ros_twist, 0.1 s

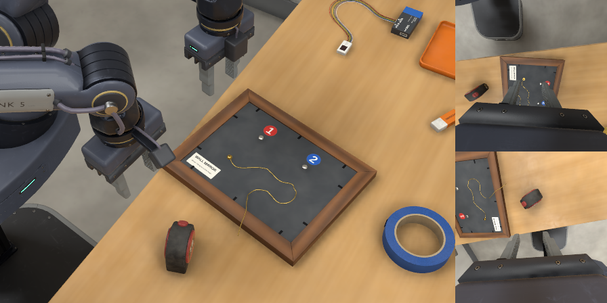R 424 114 163, 0 10 -100, -2 -100 -10, 48. L 397 344 166, -1 0 -100, 8 100 0, 45. Camera 877 -247 954, -38 48 -79, 78 62 0

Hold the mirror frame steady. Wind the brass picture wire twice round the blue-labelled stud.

right_twist: {linear: {x: -0.049, y: 0.193, z: -0.068}, angular: {x: 0.22, y: -0.06, z: -0.04}}
right_gripper: {position: 0.042}
left_twist: {linear: {x: 0.233, y: -0.070, z: -0.065}, angular: {x: 0.00, y: 0.00, z: -0.19}}
left_gripper: {position: 0.020}
